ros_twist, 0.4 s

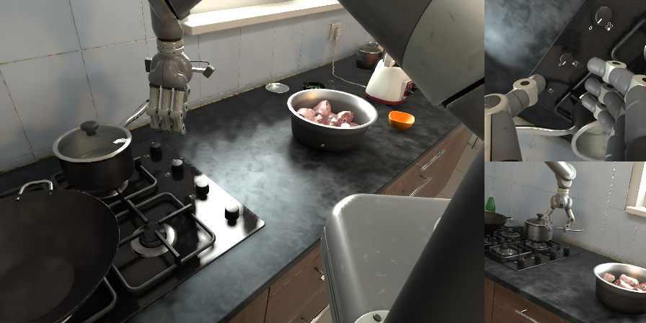R 570 482 172, 0 1 -100, -99 15 1, 56, tips 0 -40 176, 30 38 178, 0 39 178, -30 38 178. Camera -184 291 586, 81 1 -58, 5 -100 4

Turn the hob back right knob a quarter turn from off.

twist: {linear: {x: 0.000, y: 0.004, z: -0.165}, angular: {x: -0.01, y: 0.00, z: 0.02}}
gripper: {position: 0.056}
thumb: {thumb_x: 0.000, thumb_y: 0.000, thumb_z: 0.000}
index: {index_x: 0.000, index_y: 0.000, index_z: 0.000}
middle: {middle_x: 0.000, middle_y: 0.000, middle_z: 0.000}
ring: {ring_x: 0.000, ring_y: 0.000, ring_z: 0.000}
